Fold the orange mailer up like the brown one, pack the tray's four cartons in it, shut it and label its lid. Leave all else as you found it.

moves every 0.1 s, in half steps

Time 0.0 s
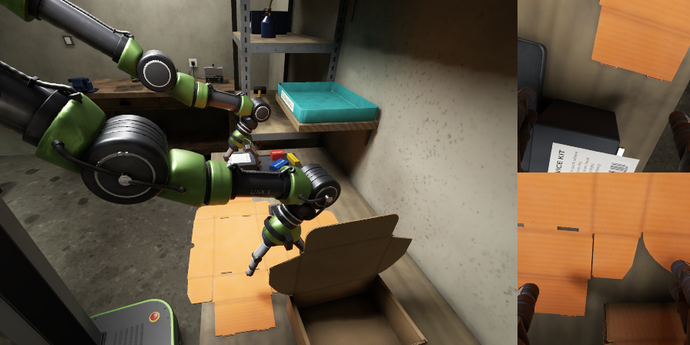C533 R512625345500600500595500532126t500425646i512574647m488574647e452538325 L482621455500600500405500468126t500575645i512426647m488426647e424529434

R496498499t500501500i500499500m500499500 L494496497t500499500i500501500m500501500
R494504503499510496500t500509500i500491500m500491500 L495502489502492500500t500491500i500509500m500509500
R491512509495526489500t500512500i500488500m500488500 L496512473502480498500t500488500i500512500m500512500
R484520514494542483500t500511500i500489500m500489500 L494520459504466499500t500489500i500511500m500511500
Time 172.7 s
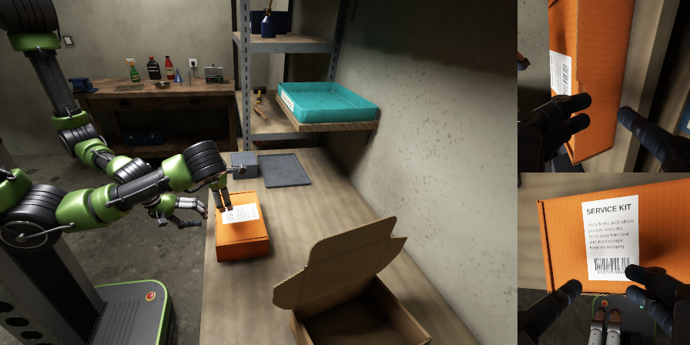C533 R474609389515596524521521405045t500468646i512531647m488530647e388580336 L452629390583553515447585490029t500524646i512478646m488478647e346585435

R496430429502500482500i500502500 L464448537
R498432429502500484500 L465448535
R497432431502500484500 L467448536
R497436435502500484500 L467452536
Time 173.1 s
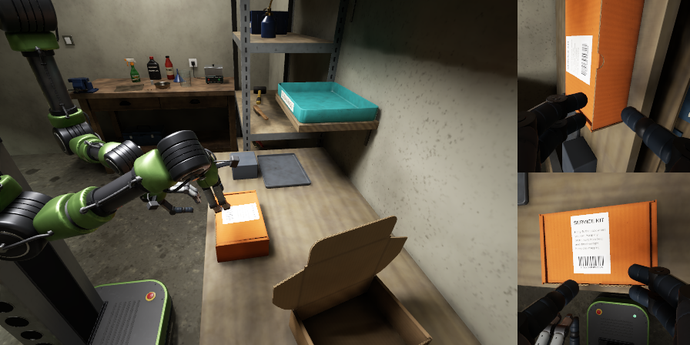C533 R474597376525593526523520405049t500466645i512532647m488533647e385581332 L446619397583553515447585491034t500526646i512476646m488475647e339585440

R496456455 L476466525
R497478477
hold
hold
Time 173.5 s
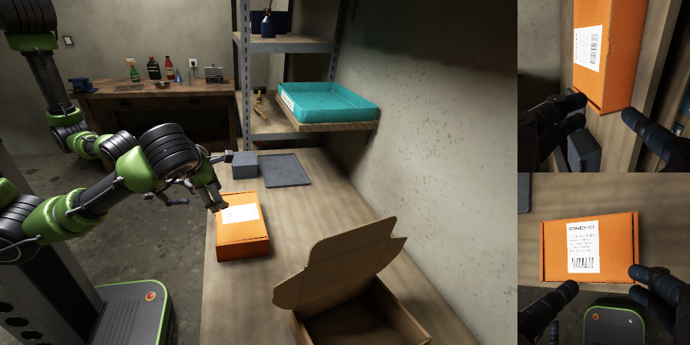C533 R474591370529592527524520405049t500466645i512532647m488533647e385581330 L443615400583553515448585490034t500526646i512476646m488475647e336585442

hold
hold
R496498501
hold
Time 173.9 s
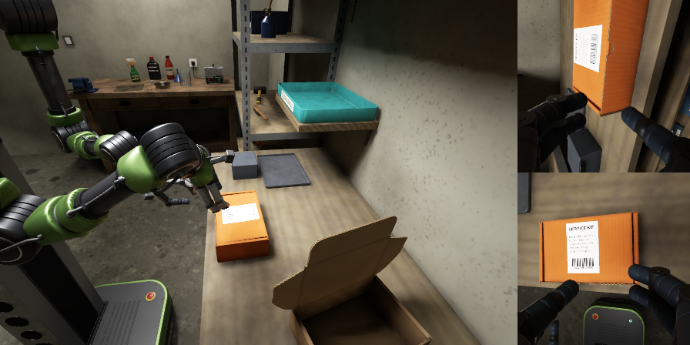C533 R474591370529592527524520405049t500466645i512532647m488533647e385581331 L443615400583553515448585490034t500526646i512476646m488475647e336585442

hold
hold
hold
hold
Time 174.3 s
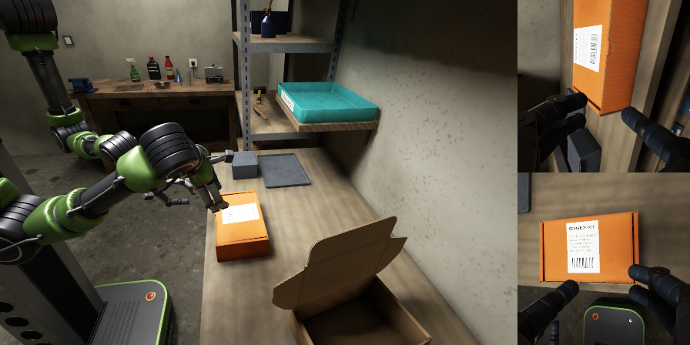C533 R474591370529592527524520405049t500466645i512532647m488533647e385581331 L443615400583553515448585491034t500526646i512476646m488475647e336585442

hold
hold
hold
hold
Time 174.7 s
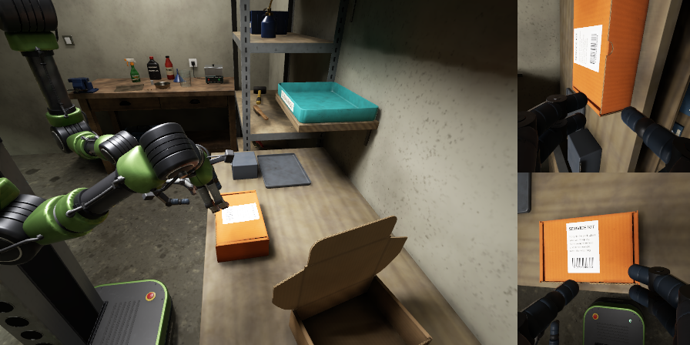C533 R474591370529592527524520405049t500466645i512532647m488533647e385581331 L443615400583553515448585491034t500526646i512476646m488475647e336585442

done
